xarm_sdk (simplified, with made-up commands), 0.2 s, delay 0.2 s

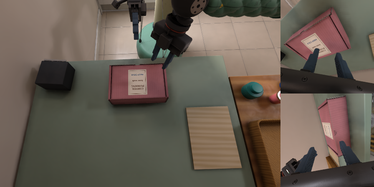R 664 41 141, 85 40 -34, -31 -15 -94, 60. L 767 181 174, 35 -13 -93, 34 94 0, 40. Base. Camera 1041 234 624, -29 -15 -95, -40 92 -2
right.set_servo_cartesian([663.6, 41.1, 140.8, -110.1, -0.2, -65.0])
right.set_gripper_position(462)
left.set_servo_cartesian([767.3, 180.7, 174.4, 180.0, 22.0, 160.2])
left.set_gripper_position(309)
base.move(0.0, 0.0, 0.0)

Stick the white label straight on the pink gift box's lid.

right.set_servo_cartesian([664.2, 40.4, 140.4, -110.2, -0.1, -65.1])
left.set_servo_cartesian([765.5, 189.0, 180.6, 180.0, 21.8, 160.2])
base.move(0.1, -0.1, 0.0)
